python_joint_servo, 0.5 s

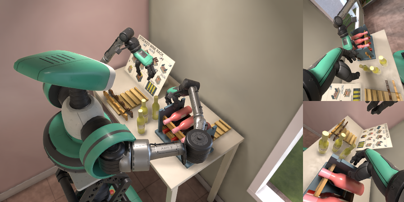R joints 89 31 -88 88 108 -62 -36, 472 11 194, -2 -4 -100, 3 100 -4, 27, tips 15 26 125, 24 68 126, 6 67 125, -10 40 66, -22 39 59. L joints 49 39 -14 120 83 -106 -9, 396 158 330, 1 1 -100, -43 90 0, 41, tips 15 -19 124, 23 -75 125, 6 -75 125, -10 -40 66, -22 -39 59. Torso joints 344. Base. Camera -125 -651 1093, 41 58 -70, 82 -57 1
right.servo_j([1.550, 0.539, -1.534, 1.541, 1.877, -1.078, -0.627])
right.gripper.move(0.027)
right.move_thumb(0.015, 0.026, 0.125)
right.move_index(0.024, 0.068, 0.126)
right.move_middle(0.006, 0.067, 0.125)
right.move_ring(-0.010, 0.040, 0.066)
right.move_little(-0.022, 0.039, 0.059)
left.servo_j([0.864, 0.682, -0.246, 2.086, 1.457, -1.848, -0.163])
left.gripper.move(0.041)
left.move_thumb(0.015, -0.019, 0.124)
left.move_index(0.023, -0.075, 0.125)
left.move_middle(0.006, -0.075, 0.125)
left.move_ring(-0.010, -0.040, 0.066)
left.move_little(-0.022, -0.039, 0.059)
torso.move(0.344)
base.move(0.000, 0.000, 0.000)

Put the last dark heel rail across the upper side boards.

right.servo_j([1.691, 0.707, -1.468, 1.712, 1.927, -1.155, -0.457])
right.move_thumb(0.015, 0.025, 0.125)
right.move_middle(0.006, 0.068, 0.125)
right.move_ring(-0.010, 0.040, 0.065)
right.move_little(-0.021, 0.039, 0.059)
left.servo_j([0.861, 0.683, -0.249, 2.087, 1.455, -1.845, -0.164])
left.move_little(-0.021, -0.039, 0.059)
torso.move(0.345)
